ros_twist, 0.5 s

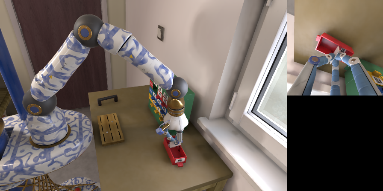R 548 -194 75, 12 -2 -99, 9 100 0, 0, tips 0 -9 147, 6 4 146, -5 4 146. Base. Camera 242 -649 619, 28 80 -53, 95 -31 4

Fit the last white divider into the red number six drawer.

twist: {linear: {x: 0.001, y: -0.001, z: -0.035}, angular: {x: 0.04, y: 0.20, z: 0.00}}
gripper: {position: 0.008}
thumb: {thumb_x: 0.000, thumb_y: 0.000, thumb_z: 0.000}
index: {index_x: 0.000, index_y: 0.000, index_z: 0.000}
middle: {middle_x: 0.000, middle_y: 0.000, middle_z: 0.000}
cmd_vel: {linear: {x: 0.000, y: 0.000}, angular: {z: 0.000}}
